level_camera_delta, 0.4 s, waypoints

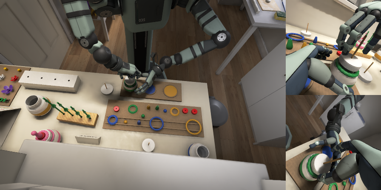R -53 612 428, 0 100 0, 99 0 12, 63, tips 12 1 104, 20 77 106, 5 78 105, -8 34 55. L -25 668 428, -95 31 -6, -6 0 100, 81, tips 12 15 101, 17 -94 101, 4 -95 103, -10 -95 100. Base. Camera 1478, 2 88 47, 100 -2 0

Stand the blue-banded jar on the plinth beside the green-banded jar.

R502452479500515500509t500495500i500505499m500505500r500500499 L586472516500504487500t500501500i500500499m500500500r500500500 B500500500
